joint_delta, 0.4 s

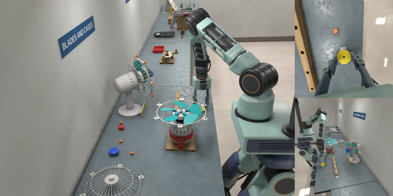R joints 44 57 -33 101 49 38 -26, 202 -465 33, 0 0 -100, -99 -17 0, 51. Torso joints 370. Base. Camera 324 1017 863, 11 -88 -46, -99 -10 -6

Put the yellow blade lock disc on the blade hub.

R453411466582467508515491
